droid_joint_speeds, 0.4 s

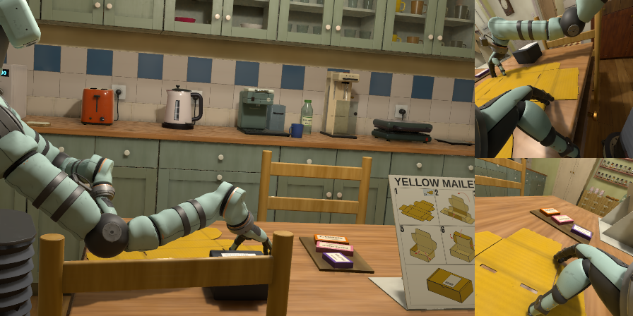R joints 54 25 -3 69 58 -80 49, 698 -219 19, 1 43 -90, 99 -15 -6, 81, tips 13 -9 103, 18 88 104, 3 91 105. L joints 55 40 -56 121 81 -71 52, 358 -22 19, -38 -19 -90, -55 83 6, 81, tips 13 9 103, 18 -88 104, 3 -91 105. Torso joints 157. Base. Camera 76 -1449 460, 42 90 -14, 91 -41 8

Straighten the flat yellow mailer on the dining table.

[-0.16, 0.03, 0.02, 0.26, 0.17, -0.14, -0.04, 0.00, 0.000, 0.000, 0.000, 0.000, 0.000, 0.000, 0.001, -0.006, -0.003, -0.23, 0.36, 0.13, 0.28, -0.13, 0.08, 0.16, 0.00, 0.000, 0.000, 0.000, 0.000, 0.000, 0.000, 0.000, 0.000, 0.000, 0.000, 0.000, 0.000, 0.000]
